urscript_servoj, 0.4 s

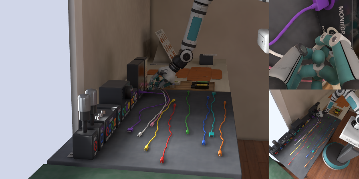R joints 22 63 101 -34 -26 86, 676 -180 41, 66 0 -75, 24 -95 21, 18, tips 0 14 124, 17 -6 146, 10 14 146, 15 -11 102, 22 8 79. Torso joints 813. Base. Camera 359 1984 519, 19 -96 -21, -98 -19 0
servoj([0.3833, 1.0929, 1.7581, -0.5935, -0.4620, 1.4989])
rq_move(226)
set_thumb([0.000, 0.014, 0.124])
set_index([0.017, -0.006, 0.146])
set_middle([0.010, 0.014, 0.146])
set_ring([0.015, -0.011, 0.102])
set_little([0.022, 0.008, 0.079])
set_torso([0.813])
set_base([0.000, 0.000, 0.0000])

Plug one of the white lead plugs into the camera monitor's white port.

servoj([0.3742, 1.1337, 1.6997, -0.5773, -0.4864, 1.4960])
rq_move(213)
set_thumb([0.000, 0.028, 0.100])
set_index([0.010, 0.007, 0.140])
set_middle([0.013, 0.000, 0.139])
set_ring([0.012, -0.017, 0.093])
set_little([0.020, 0.006, 0.094])
set_base([0.000, 0.000, -0.0002])
